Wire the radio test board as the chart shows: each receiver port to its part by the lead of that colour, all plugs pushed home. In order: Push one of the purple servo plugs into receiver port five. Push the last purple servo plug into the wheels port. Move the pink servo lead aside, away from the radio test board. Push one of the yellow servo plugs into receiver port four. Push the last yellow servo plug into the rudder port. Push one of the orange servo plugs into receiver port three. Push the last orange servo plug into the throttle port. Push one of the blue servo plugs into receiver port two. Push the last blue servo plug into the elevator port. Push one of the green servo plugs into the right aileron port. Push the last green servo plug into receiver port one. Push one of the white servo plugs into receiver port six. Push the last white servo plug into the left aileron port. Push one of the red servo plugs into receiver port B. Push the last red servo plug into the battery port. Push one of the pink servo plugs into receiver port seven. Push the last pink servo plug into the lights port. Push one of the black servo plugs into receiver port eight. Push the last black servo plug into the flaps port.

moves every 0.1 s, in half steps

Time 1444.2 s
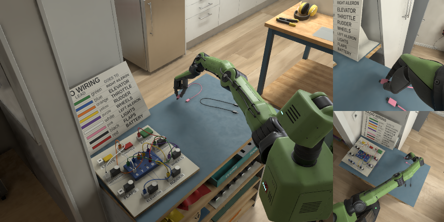C541 R507755570482586452418514556002t515534624i516558626m507544568r490541559e564697517

R500488498t501508498i501493498m500501498r500501499
R500478500498498500500i501492498m500500497r500501498
R500482500t501508498
Ri501491497m500500497r500501498
hold
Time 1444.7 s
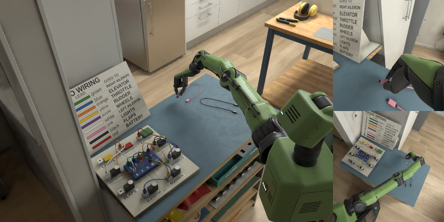C541 R507751570482585451418514555002t515534624i516558626m507544565r490542557e563696516

hold
R500496500
R500484500e500484500
R500468500e500468500
R500452498e498456500
